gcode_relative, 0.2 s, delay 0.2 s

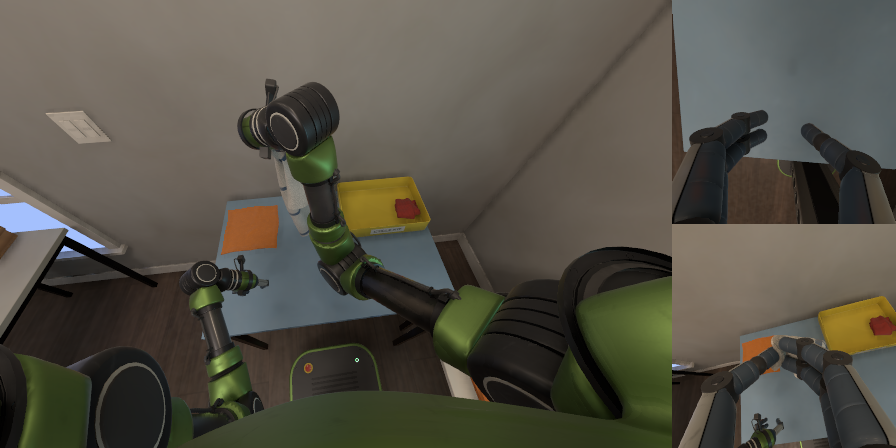R 557 65 1377, 71 0 -71, -12 -98 -12, 0, tips 0 -13 144, 12 3 145, -12 2 145. L 398 244 911, 17 0 -98, 0 -100 0, 36, tips 0 28 146, 12 -26 147, -12 -26 147. Base. Head -8 56. Camera 104 -8 1698, 55 -8 -83, -14 -99 0

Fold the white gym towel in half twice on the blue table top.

T1 G91 G1 X0.0 Y-0.7 Z-0.1
T2 G91 G1 X0.0 Y0.0 Z0.0 A0.0 B0.0 C0.0 S35.7
M100 (base) -25.8 18.7 0.0
